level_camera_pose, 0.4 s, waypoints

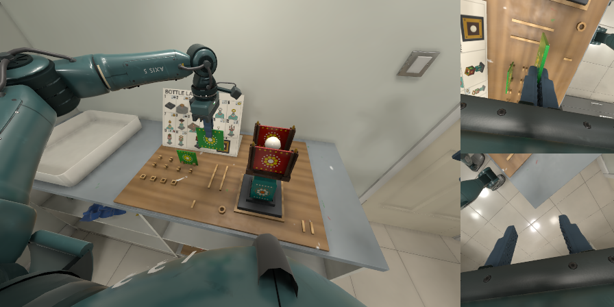R 425 202 184, -1 100 0, 64 0 77, 63. L -68 295 417, 0 100 0, -22 0 -98, 3. Base. Head 12 43. Camera 566, 0 68 73, 100 0 0
R606551296499600500564500577063 L483574354500600500478500402003 B500500500 E500500

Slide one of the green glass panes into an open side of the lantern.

L505553346500600500438500421000
